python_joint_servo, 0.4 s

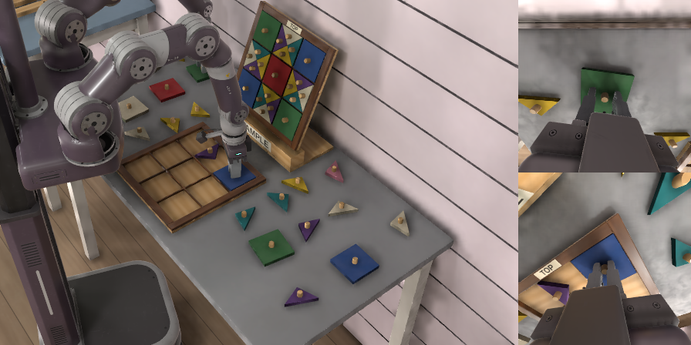R joints -15 54 25 87 0 14 19, 439 -88 35, 0 0 -100, -7 -100 0, 13. L joints 31 72 16 54 0 38 -23, 496 446 27, 0 0 -100, 14 -99 0, 32. Torso joints 822. Base. Camera 29 -1441 1389, 24 68 -69, 95 -33 1
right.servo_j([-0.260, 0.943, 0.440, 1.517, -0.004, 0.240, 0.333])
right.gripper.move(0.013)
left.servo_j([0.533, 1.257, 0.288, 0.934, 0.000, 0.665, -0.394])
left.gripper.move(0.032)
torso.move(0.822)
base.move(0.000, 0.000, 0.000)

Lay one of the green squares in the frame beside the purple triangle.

right.servo_j([-0.260, 0.935, 0.439, 1.523, -0.006, 0.244, 0.336])
right.gripper.move(0.032)
left.servo_j([0.532, 1.245, 0.291, 0.943, 0.001, 0.666, -0.394])
left.gripper.move(0.000)
